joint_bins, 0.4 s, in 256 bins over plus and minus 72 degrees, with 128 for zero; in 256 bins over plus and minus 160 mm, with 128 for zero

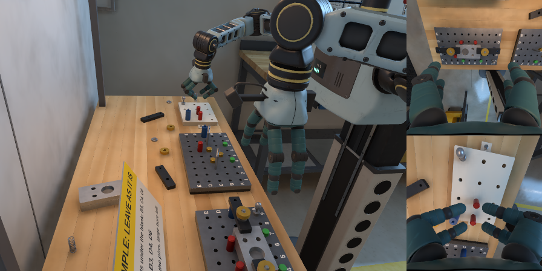R joints 73 79 -86 120 -105 85 32, 398 -352 86, 2 -13 -99, -98 -18 0, 22, tips 19 -19 109, 19 19 110, -19 20 109, -19 -19 109. L joints 134 71 -120 118 -73 94 -47, 401 300 251, 0 0 -100, 0 -100 0, 112, tips 19 66 131, 19 -66 131, -19 -66 131, -19 66 131. Torso joints 738. Base. Camera 605 666 516, -20 -84 -50, -98 18 9

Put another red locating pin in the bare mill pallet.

124 128 127 125 125 124 130 51 128 128 128 128 128 128 128 128 128 128 128 128 128 128 128 128 128 128 128 255 128 128 128 128 128 128 128 128 128 128 128 128 128 128 128 128
